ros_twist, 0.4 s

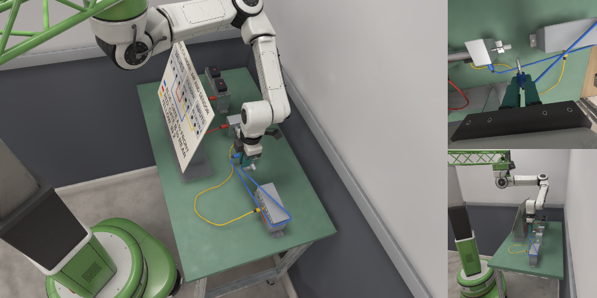R 454 -345 169, -5 -3 -100, -58 -81 5, 15. Base. Camera -101 -563 1051, 51 28 -81, 57 -82 8

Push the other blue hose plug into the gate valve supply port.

twist: {linear: {x: 0.006, y: -0.016, z: 0.006}, angular: {x: -0.06, y: 0.00, z: 0.03}}
gripper: {position: 0.000}
cmd_vel: {linear: {x: 0.000, y: 0.000}, angular: {z: -0.001}}
